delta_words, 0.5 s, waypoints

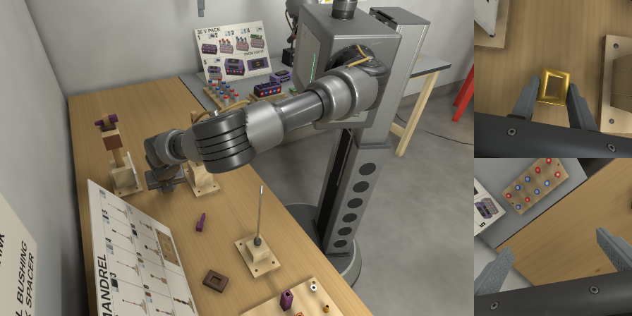R -143 282 1311, 0 100 0, 5 0 -100, 110. L -231 683 700, -16 88 45, 94 0 33, 36. Base. Camera 724, 0 63 78, 100 0 0

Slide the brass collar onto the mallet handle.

R right 1 tipaway 0 L right 22 up 207 away 15 ccw 7 close 10 B500500500
